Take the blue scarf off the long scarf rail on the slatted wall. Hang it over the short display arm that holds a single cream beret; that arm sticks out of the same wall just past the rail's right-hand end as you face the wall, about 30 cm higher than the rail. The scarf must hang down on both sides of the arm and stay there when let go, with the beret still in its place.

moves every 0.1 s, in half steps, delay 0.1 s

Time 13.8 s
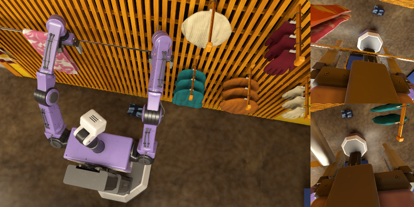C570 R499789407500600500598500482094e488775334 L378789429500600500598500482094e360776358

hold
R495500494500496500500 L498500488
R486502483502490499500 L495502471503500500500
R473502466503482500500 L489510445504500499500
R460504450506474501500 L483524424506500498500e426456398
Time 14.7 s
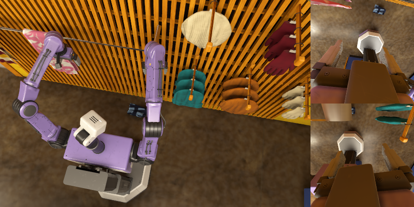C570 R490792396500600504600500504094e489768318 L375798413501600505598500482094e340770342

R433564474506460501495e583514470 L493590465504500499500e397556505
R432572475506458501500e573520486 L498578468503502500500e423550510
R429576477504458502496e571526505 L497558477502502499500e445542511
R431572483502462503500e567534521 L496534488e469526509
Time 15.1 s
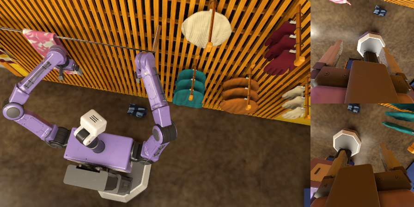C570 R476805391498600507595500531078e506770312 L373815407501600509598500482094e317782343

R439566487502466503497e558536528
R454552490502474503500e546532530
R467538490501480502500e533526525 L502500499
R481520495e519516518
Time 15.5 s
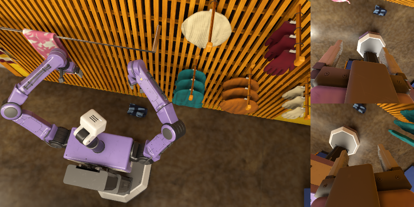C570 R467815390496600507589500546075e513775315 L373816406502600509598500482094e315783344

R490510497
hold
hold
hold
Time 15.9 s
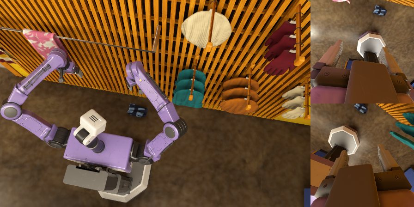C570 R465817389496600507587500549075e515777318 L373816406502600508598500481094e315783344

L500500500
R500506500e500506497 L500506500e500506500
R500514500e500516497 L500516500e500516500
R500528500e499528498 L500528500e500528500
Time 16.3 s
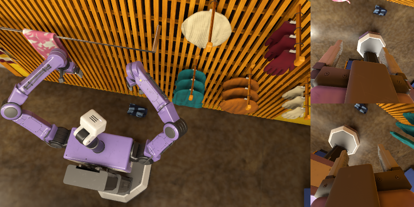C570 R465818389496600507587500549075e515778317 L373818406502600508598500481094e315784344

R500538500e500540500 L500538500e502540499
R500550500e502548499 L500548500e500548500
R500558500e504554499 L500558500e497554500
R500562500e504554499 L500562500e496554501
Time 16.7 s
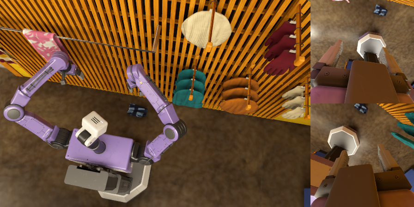C570 R465826389496600507587500549075e516786318 L373826406502600508598500481094e315792344

R500558500e503552500 L500558500e497552500
R500552500e502550499 L500552500e500550500
R500548500e502550499 L500550500e500550500
R500550500e502550499 L500550500e500550500
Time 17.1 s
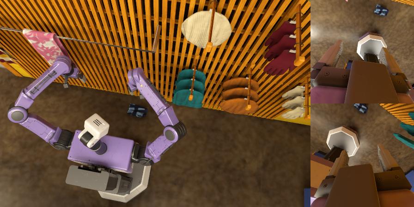C570 R465835389496600507587500549075e516793318 L373835406502600508598500481094e315799344

R500548500e502550499 L500548500e500550500
R500548500e500550500 L500546500e500550500
R500548500e502550499 L500548500e500550500
R500548500e500550500 L500548500e500550500
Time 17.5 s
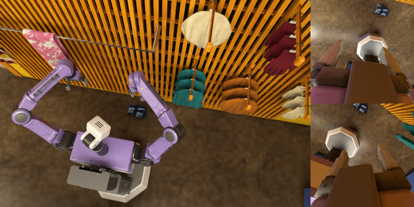C570 R466843389496600507587500549075e516802318 L373843406502600508598500481094e315808344

R500552500e502550499 L500552500e500550500
R500550500e502550499 L500550500e500550500
R500548500e499550498 L500548500e502548499
R500546500e499550498 L500548500e502550499
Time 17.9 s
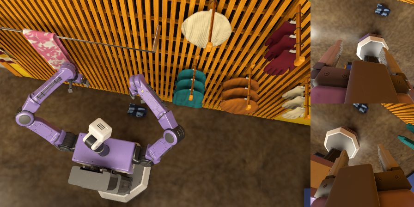C570 R466853389496600507587500549075e516813318 L373853406502600508598500481094e315819344

R500552500e502552499 L500552500e500552500
R500552500e502552499 L502552499e498552501
R500552500e502550499 L500550500e500550500
R500548500e502550499 L500548500e500550500
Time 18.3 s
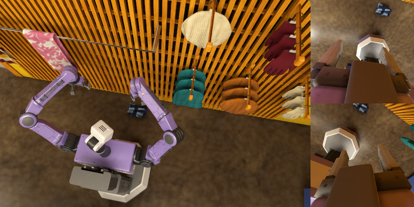C570 R466861389496600507587500549075e516819318 L373861406502600508598500481094e315826344

R500548500e500550497 L499548498e500550500
R500548500e499550498 L500548500e500550500
R500550500e499550498 L500550500e500550500
R500546500e499550498 L500546500e502548499
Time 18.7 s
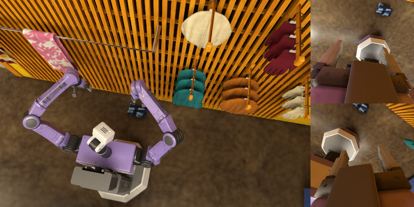C570 R466871389495600507587500549075e516830318 L373871406502600508598500481094e315837344

R500540500e498548497 L500540500e504546499
R500528500e496538498 L500528500e504536499
R499516498e499522498 L502516499e503522500
hold
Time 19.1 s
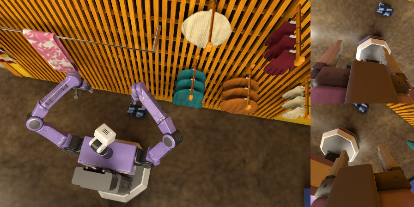C570 R466877389495600507587500549075e515837318 L373877406502600508598500482094e315843344

hold
hold
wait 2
R502506499e502506499 L500506500e500506500
R500516500e502516499 L500516500e500516500
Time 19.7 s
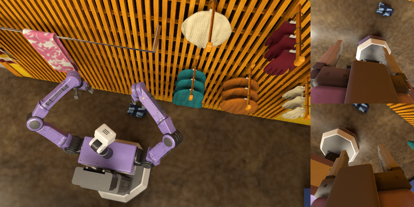C570 R465877389496600507587500549075e515838318 L373877406502600508598500482094e315844344

R500528500e500528500 L500528500e500528500
R500538500e500540500 L500538500e502538499
R500548500e502548499 L500548500e500548500
R500558500e503554500 L500558500e497554500
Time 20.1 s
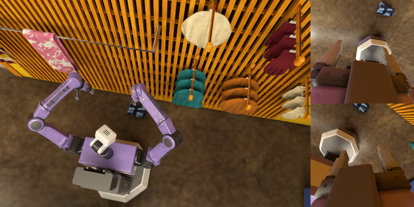C570 R465882389496600507587500549075e515842318 L373882406502600508598500481094e315848344

R500564500e504554499 L500564500e496556501
R500560500e503554500 L500560500e497554500
R500554500e502552499 L500554500e498552501
R500550500e502552499 L500550500e500552500
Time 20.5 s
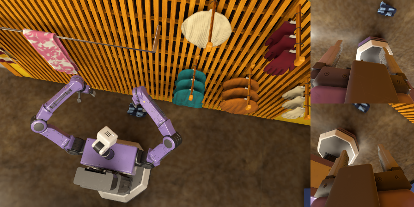C570 R465894389496600507587500549075e516853318 L373894406502600508598500481094e315860344

R500552500e502552499 L500550500e500552500
R500552500e502552499 L500552500e500552500
R500550500e500552500 L500550500e500550500
R500550500e502550499 L500552500e500550500
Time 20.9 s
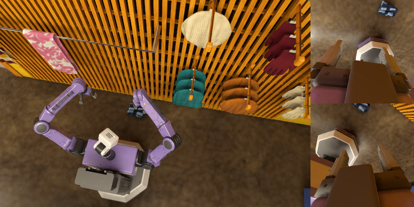C570 R465902389496600507587500549075e516860318 L373902406502600508598500481094e315866344

R500550500e500550500 L500550500e500550500
R500548500e499550498 L500548500e500550500
R500550500e500550500 L500548500e500552500
R500550500e502550499 L500550500e500550500
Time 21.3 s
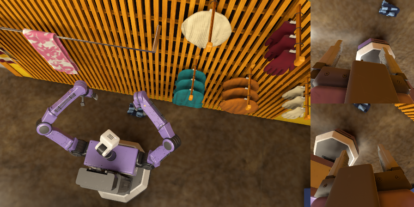C570 R465911389496600507587500549075e516869318 L373911406502600508598500481094e315875344

R500550500e502550499 L500550500e500550500
R500548500e502550499 L500550500e500550500
R500548500e500550500 L500548500e500550500
R500548500e500550500 L500548500e502550499
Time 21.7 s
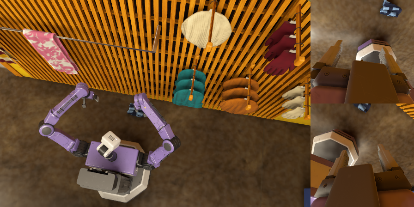C570 R465921389496600507587500549075e516880318 L373921406502600508598500481094e315886344

R500552500e500552500 L500552500e500550500
R500552500e500550500 L500550500e500550500
R500550500e502550499 L500550500e500550500
R500548500e500550497 L500548500e500550500
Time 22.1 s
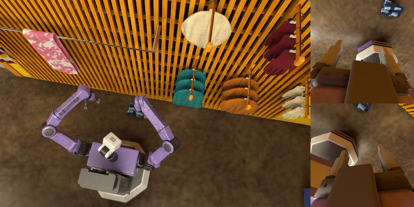C570 R465929389496600507587500549075e516887318 L373929406502600508598500481094e315893344

R500544500e499550498 L499546498e502550499
R500538500e496548498 L500538500e503548498
R500528500e496536498 L500526500e504534499
Re499520498 L502516499e503520500
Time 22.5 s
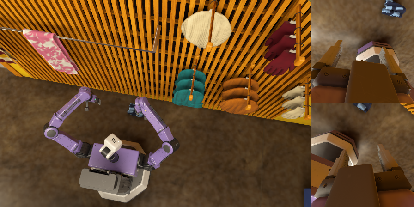C570 R466937389495600507587500549075e516896318 L373937406502600508598500482094e315902344

R500506500
hold
hold
R499516511500496500497
R496534524500492500494
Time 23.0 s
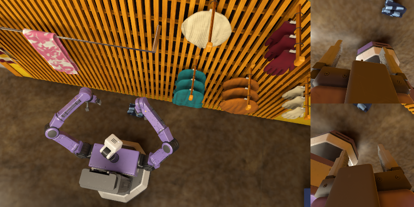C570 R466938389496600507587500549075e515898318 L373938406502600508598500482094e315904344

R495558542500488500500
R494574553502486499496 L498500501
R493588565502484499500
R490596571501482502495
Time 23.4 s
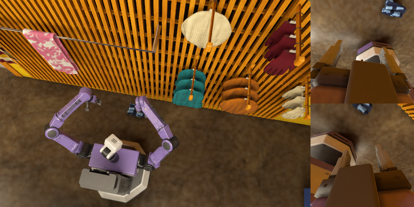C570 R465948397496600507583500555065e515902326 L373938406502600508598500481094e315904344

R491602576501482502500
R491604576501480502496
R492608570503480500500
R493612565504476502500
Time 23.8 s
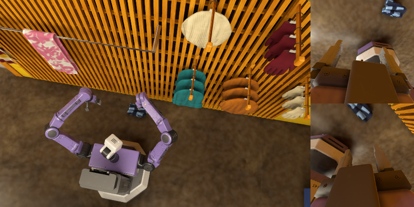C570 R463966410494600506576500565056e513908338 L373938406502600508598500481094e315904344

R495618552504474505500
R497622538505472506500
R500626528505470509500
R501626520506470511500
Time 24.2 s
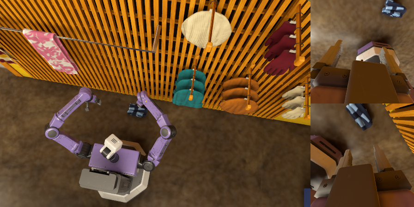C570 R462984418491599507567501575056e513916345 L373938406502600508598500481094e315904344

R502628519507470512500
R501628517509468511497
R501628517507468509500
R501628517506468511500
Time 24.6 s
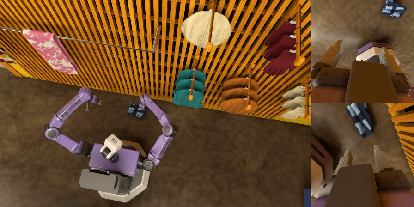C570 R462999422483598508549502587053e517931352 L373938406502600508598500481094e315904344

R501626517506470511500
R501626517506470511500
R501618514507470509500
R501608514506472508500
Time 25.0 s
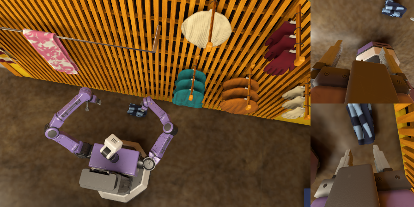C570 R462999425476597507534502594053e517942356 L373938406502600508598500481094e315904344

R502588512506478508500
R500568510505484506500
R501540504502490503500
hold
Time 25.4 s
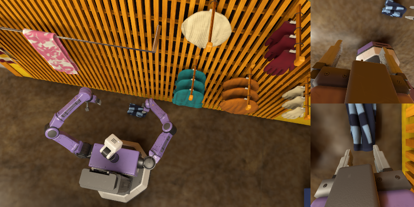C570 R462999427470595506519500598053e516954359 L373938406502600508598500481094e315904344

hold
hold
R486510508500498500497
R472522517500494500500
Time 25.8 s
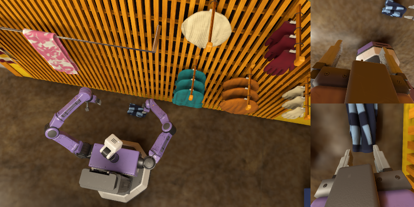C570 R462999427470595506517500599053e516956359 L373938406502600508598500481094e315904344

R453538527500490500496
R444548532500488500494
R444554529501488502500
R452556523501492502500
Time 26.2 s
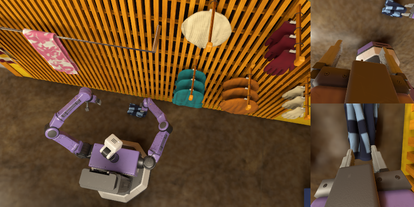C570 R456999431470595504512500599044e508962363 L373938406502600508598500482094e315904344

R466558515
R473558508500498500500
R480558503
R483550501
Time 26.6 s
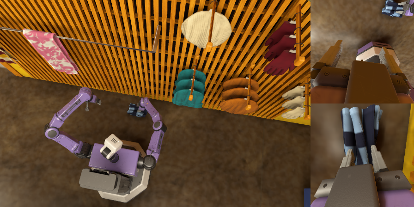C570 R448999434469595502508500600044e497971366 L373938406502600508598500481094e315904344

R490534500
hold
hold
R500500500502500499490
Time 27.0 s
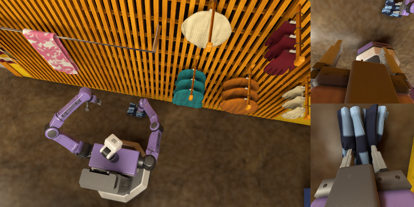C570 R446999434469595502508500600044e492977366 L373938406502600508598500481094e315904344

R500500500500500500490
R500500500500500500490
hold
hold
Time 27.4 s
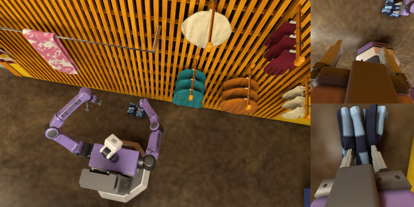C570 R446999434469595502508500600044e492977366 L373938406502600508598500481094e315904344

R500500500500500500490
R500500500500500500490
R500500500500500500490
R499500498500500500490
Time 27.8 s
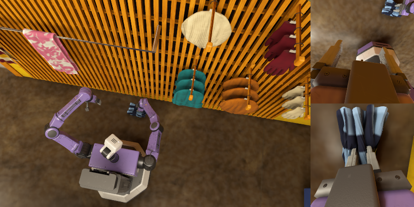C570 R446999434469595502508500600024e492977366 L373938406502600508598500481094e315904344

R499500498500500500490
R500500500500500500493
R501500502500500500495
hold
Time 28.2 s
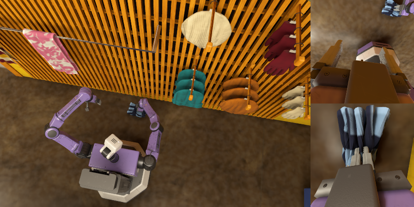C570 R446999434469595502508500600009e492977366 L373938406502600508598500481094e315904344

hold
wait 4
R496480498501502504500
R493456495502502509500
R492422493503504513500
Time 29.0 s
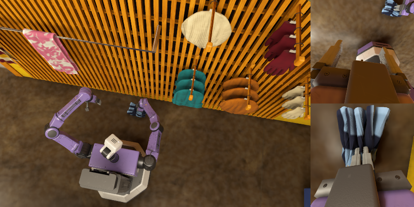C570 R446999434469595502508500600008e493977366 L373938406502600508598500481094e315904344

R491400492504506518500
R487382490502508522500e570430488
R486370488501508524500
R483364488503508526500
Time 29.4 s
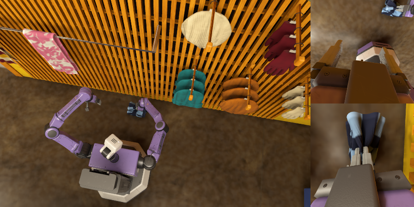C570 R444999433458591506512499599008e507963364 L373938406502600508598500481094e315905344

R483362485503508526500
R483364478503508526500
R484366470503508526500
R482370458504508528500
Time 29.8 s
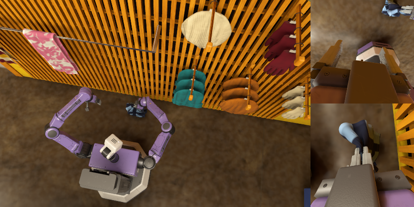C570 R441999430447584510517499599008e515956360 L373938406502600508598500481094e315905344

R481374446507508528500
R480376439507508528500
R480376437507508528500
R480378437506508526500
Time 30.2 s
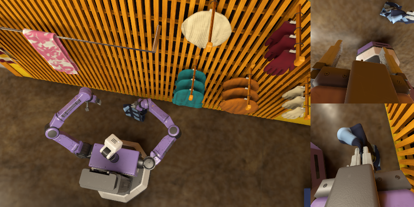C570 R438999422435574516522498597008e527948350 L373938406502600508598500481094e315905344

R480378437506508526500
R479378438507508528500
R479376438507508528500
R482376438507508528500
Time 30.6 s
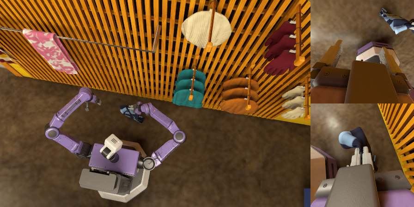C570 R434986411425562523528498596008e536944340 L373938406502600508598500481094e315905344

R482376438506508526500
R484376444506508526500
R488372453506508523500
R495368468506510521500
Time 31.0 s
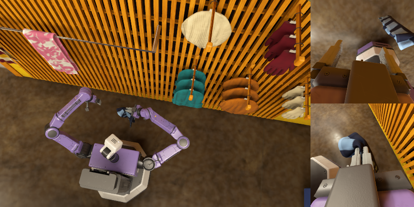C570 R431964400418548529533499594008e541941330 L373938406502600508598500481094e315905344

R501364482506512518500
R505362493507512515500
R507362499507512512500
R508362501507512512500
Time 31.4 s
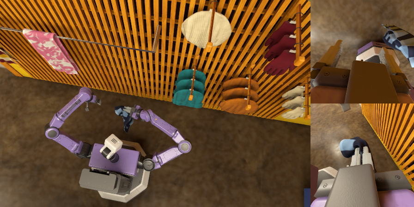C570 R431937396415537538540499591008e542934323 L373938406502600508598500482094e315905344

R507362502507514512500
R508362501506514513500
R510362503506514513500
R508362501507512512500
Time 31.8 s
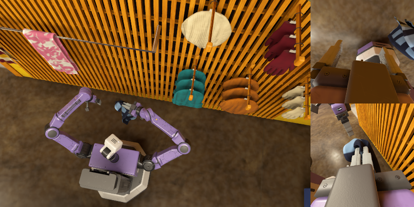C570 R433913396416529546548499588008e540926321 L373938406502600508598500481094e315905344

R508364501507512512500
R508370501507512512500
R510380503506512511500
R508402501505510509500
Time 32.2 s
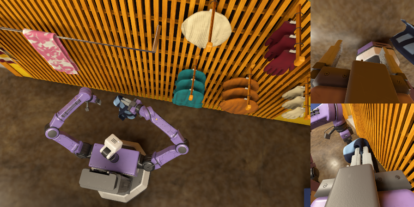C570 R434892396417522552553499585008e536920321 L373938406502600508598500482094e315905344

R506426501503508508500
R504456499
R503478500502504503500
R501494502
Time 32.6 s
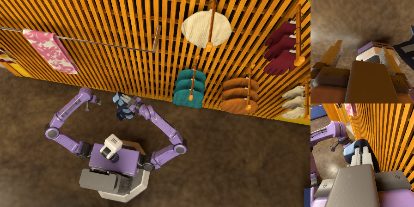C570 R435877396419518556557500582008e533915321 L373938406502600508598500481094e315905344

hold
hold
hold
hold
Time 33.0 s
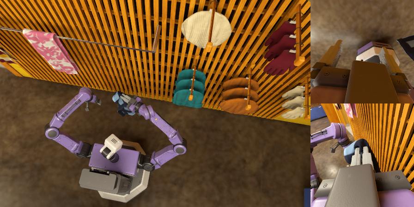C570 R435877396420517557558500582008e533915320 L373938406502600508598500481094e315905344

hold
hold
hold
hold
